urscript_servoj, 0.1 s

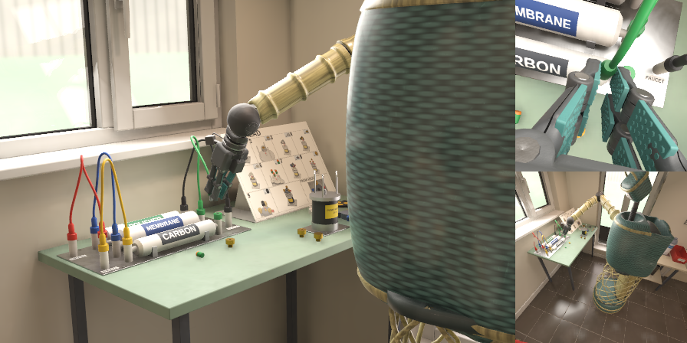R joints 119 59 39 114 61 51 -97, 757 -394 929, 48 -11 -87, -28 -96 -4, 13. Torso joints 691. Base. Camera -200 1024 1316, 49 -85 -19, -87 -50 -2
servoj([2.0839, 1.0327, 0.6894, 1.9935, 1.0653, 0.8943, -1.6935])
rq_move(225)
set_torso([0.691])
set_base([0.000, 0.000, 0.0000])

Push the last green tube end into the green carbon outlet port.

servoj([2.0558, 1.0666, 0.6758, 1.9856, 0.9055, 0.9001, -1.6268])
rq_move(254)
